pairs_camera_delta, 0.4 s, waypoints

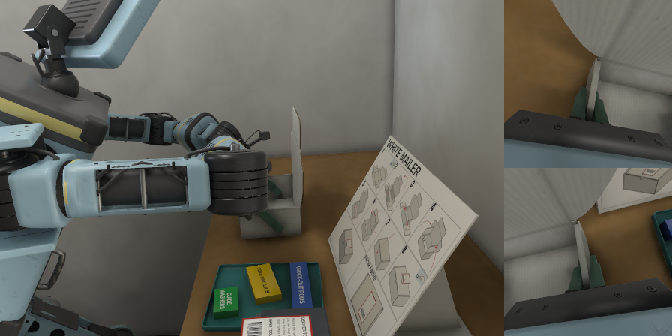R 60 134 1012, 68 69 24, -1 34 -94, 8. L 69 61 1209, 70 68 23, -1 33 -94, 9. Base. Camera 497, -9 -94 -33

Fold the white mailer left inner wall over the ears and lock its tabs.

R: position x=+2 y=+15 z=+3 rotation rx=-0.2 ry=+0.1 rz=-1.2 grip=-8 | L: position x=+5 y=+24 z=+9 rotation rx=+0.1 ry=+0.0 rz=-0.2 grip=-1 | base forward=+0 left=+0 turn_left=+0.0
